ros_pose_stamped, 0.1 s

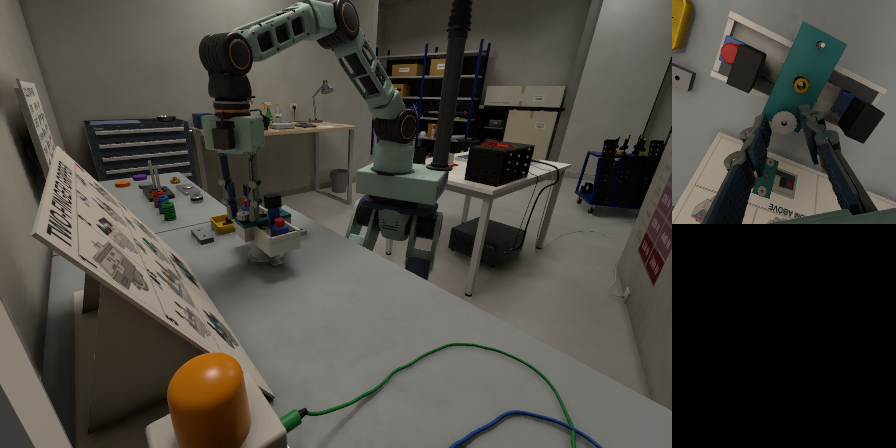R 610 -131 126, 0 0 -100, -27 96 0, 35. Base. Camera 1062 319 349, -82 -42 -38, -46 89 1
pose: {position: {x: 0.6097, y: -0.1312, z: 0.1263}, orientation: {x: 0.138, y: -0.990, z: 0.000, w: 0.000}}
gripper: {position: 0.0351}
base: {forward: 0.0000, left: 0.0000, turn_left: 0.000}

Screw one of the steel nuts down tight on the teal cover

pose: {position: {x: 0.6098, y: -0.1315, z: 0.1270}, orientation: {x: 0.369, y: -0.929, z: 0.000, w: 0.000}}
base: {forward: -0.0002, left: -0.0001, turn_left: 0.000}
